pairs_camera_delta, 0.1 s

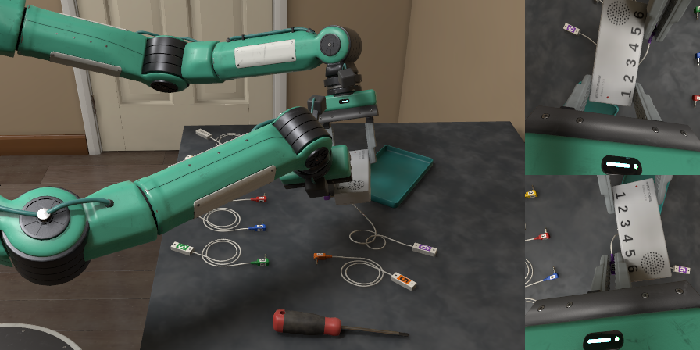R 111 23 1124, 26 36 89, 96 -12 -24, 8. L 167 -29 1190, 14 99 6, -96 12 24, 60. Camera 739, -1 -84 -55

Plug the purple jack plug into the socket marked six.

R: position x=+0 y=+0 z=+0 rotation rx=+0.0 ry=+0.2 rz=+0.1 grip=-8 | L: position x=+0 y=+0 z=+0 rotation rx=+0.2 ry=+0.2 rz=+0.1 grip=-10
